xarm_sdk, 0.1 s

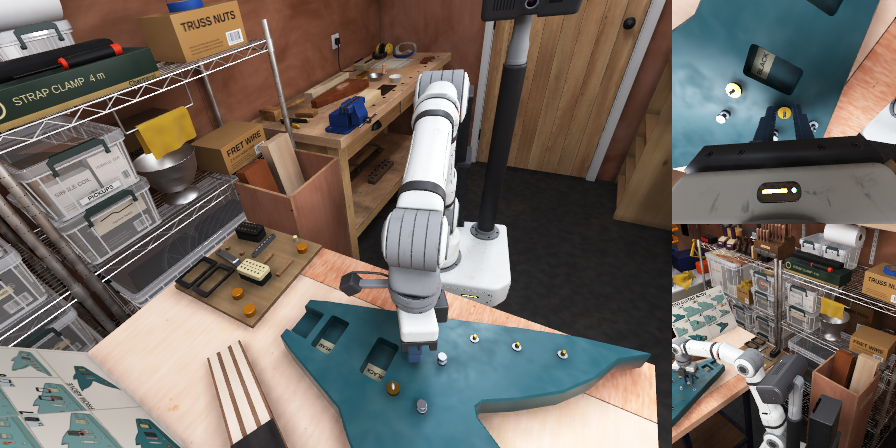R 567 3 62, 1 0 -100, -96 -27 -1, 25. Base. Camera 877 42 561, -72 -32 -61, -31 94 -13
arm.set_servo_cartesian([567.2, 3.0, 62.1, -179.3, -0.2, -74.0])
arm.set_gripper_position(191)
base.move(0.0, 0.0, 0.0)

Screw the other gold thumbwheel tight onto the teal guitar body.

arm.set_servo_cartesian([567.3, 2.9, 62.0, -179.3, -0.2, -74.5])
arm.set_gripper_position(121)
